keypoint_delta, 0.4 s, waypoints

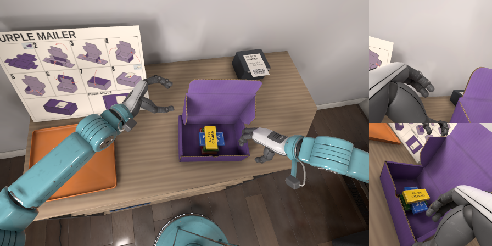R 257 574 173, -8 99 -6, -59 0 81, 51, tips 15 13 124, 21 79 125, 4 80 125. L -5 492 307, 87 44 21, 13 20 -97, 58, tips 15 -11 124, 21 -84 125, 4 -83 125. Base. Camera 694, 8 91 41, 100 -8 0

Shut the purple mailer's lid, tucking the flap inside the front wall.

R564505500468507533437475479t500500500i500499500m500500500 L519425498473541551467497544t500500500i500500500m500500500 B500500500
